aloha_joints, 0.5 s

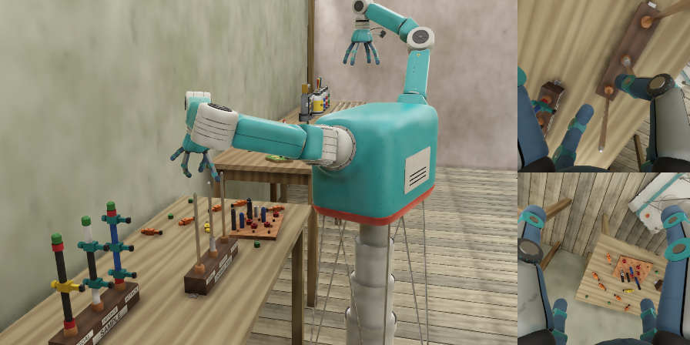R joints -1 145 17 67 141 -116 -91, 316 -479 616, 0 0 -100, 0 100 0, 126, tips 0 -73 123, 72 0 123, 0 72 123, -72 0 123. L joints 85 95 -70 118 -77 81 -44, 417 377 336, 19 -5 -98, 5 -100 6, 35, tips 0 24 123, 95 0 109, 0 -24 123, -90 0 114. Torso joints 430. Base. Camera -606 1328 728, 61 -74 -28, -78 -63 -2
[1.478, 1.653, -1.221, 2.053, -1.352, 1.408, -0.771, 0.28, 0.000, 0.024, 0.123, 0.095, 0.000, 0.109, 0.000, -0.024, 0.123, -0.090, 0.000, 0.114, -0.025, 2.522, 0.298, 1.166, 2.460, -2.016, -1.588, 1.00, 0.000, -0.073, 0.123, 0.072, 0.000, 0.123, 0.000, 0.072, 0.123, -0.072, 0.000, 0.123, 0.430, 0.000, 0.000, 0.000]

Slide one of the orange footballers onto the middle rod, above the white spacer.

[1.522, 1.520, -1.242, 1.794, -1.356, 1.571, -0.537, 0.27, 0.000, 0.023, 0.123, 0.096, 0.000, 0.108, 0.000, -0.024, 0.123, -0.093, 0.000, 0.111, -0.025, 2.523, 0.298, 1.166, 2.460, -2.017, -1.588, 1.00, 0.000, -0.073, 0.123, 0.072, 0.000, 0.123, 0.000, 0.072, 0.123, -0.072, 0.000, 0.123, 0.430, 0.000, 0.000, 0.000]
